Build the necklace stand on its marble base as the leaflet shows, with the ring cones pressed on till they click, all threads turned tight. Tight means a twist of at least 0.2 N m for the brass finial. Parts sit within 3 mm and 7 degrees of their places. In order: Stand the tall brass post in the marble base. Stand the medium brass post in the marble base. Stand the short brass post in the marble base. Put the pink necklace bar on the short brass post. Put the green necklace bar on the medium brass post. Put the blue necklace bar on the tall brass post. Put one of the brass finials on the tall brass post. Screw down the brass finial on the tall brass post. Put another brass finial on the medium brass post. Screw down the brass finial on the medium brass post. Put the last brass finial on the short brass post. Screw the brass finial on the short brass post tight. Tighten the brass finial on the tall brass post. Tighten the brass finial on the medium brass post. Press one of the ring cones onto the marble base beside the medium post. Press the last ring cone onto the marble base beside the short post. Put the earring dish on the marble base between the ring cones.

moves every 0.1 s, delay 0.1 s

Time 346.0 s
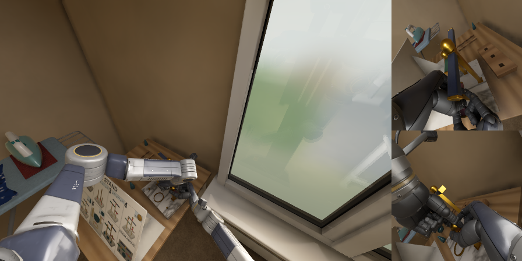C540 R473667348403512521521500598011t515529624i516565626m507545563r490543556l478541551e550637247 L473666348506600496589493455012t522472625i515436625m507455562r490457556l478458551e427581316 E504539

Rt500496499i500504499m500500501r500499501l500500501 Lt499505499i500494500m500500501r500500501l500500501
Rt500495500i499505500m500499505r500498504l500499503 Lt496505499i500496500m500501505r500503503l500502504
Rt501496501m500498507 Lt495503500m500502507r500502506l501503504
R500499499500497500500t501498501i499501500m500499507r500499507l501498505 L500499499501497500500t495500500m500502508r500500504l501501503
R500498501500488500500m500499505l500500503 L500499499501488500500t496500500m500500506r500500503l501502503e508502502
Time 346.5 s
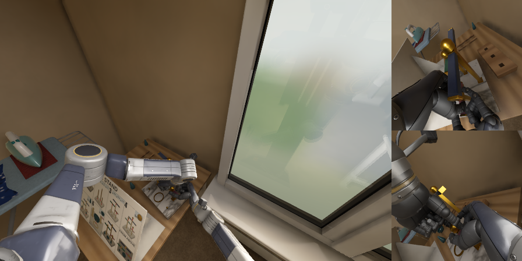C540 R474667348403512521521500598018t514523624i515570626m507543569r490541560l478540554e550637247 L473666349506600497589493455018t518476624i515430625m507457568r490459561l478460554e427581316 E504539

R500498503500479500500t500501500m499500504r500500504l500500503 L500499499500479500500m500500502r500500502l501502503
R500500505500474500500t500501500m499501504r500500502 L501500500500474500500t498501501m500500502r500500502l501501503
R500501504500472500500m499501504r500500502l500500502 L500500499500473500500m500500502r500500502
R501500502500481500500m500501503 L500499498500481500500t500501500r500500502
Rm500501501l501500501 Lt501496500i500502500r500501502l500499502
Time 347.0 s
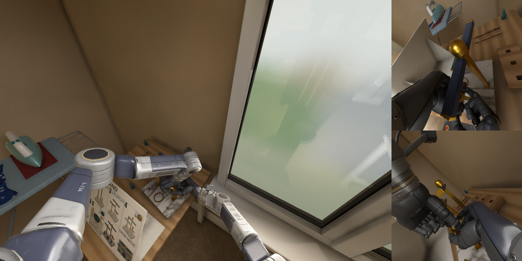C540 R473667349403512481480500598018t515524624i515570625m506543575r490540566l478540558e551633264 L472666348507600499600493494018t514477625i515430625m507457574r490459564l479462558e431585316 E504539

R500499497500499499500m500501499 L500499498t501494500i500504500
Rm500500499l501499501
Lt501495500i500504500
Lt501499500i499500500
Lt501488496i501511497m500500499r500500499l500500499
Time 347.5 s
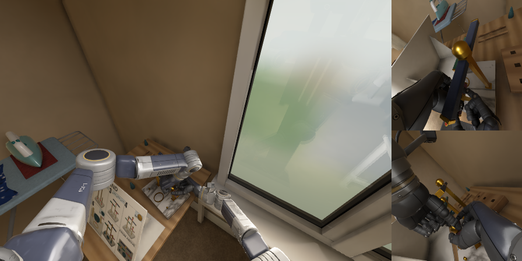C540 R474667348403513478478500598018t515524624i515570625m506543575r490540566l479539560e551631267 L472666349507600500600493497011t515471625i515433625m507457574r490460566l479461560e432586316 E504539

Lt502476491i504523492m500500497r500500497l500500497
Lt503468486i506532486
Lm500500497r500500497l501500497
Lt504469487i505532486m500500497r500500497
Lm500500497r500500497l501499498
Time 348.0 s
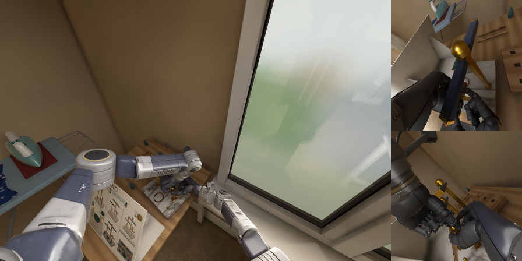C540 R474667348403512478478500598018t515524624i515570625m506543575r490540566l479539560e551631267 L472666348507600500600493497007t515468624i516435625m507457571r490460563l479461557e432586316 E504539

Lm500500497r500500497l500500498
hold
Lt504469486m500500497r500499497l500500498
hold
L501499499m500500497l500499498
hold
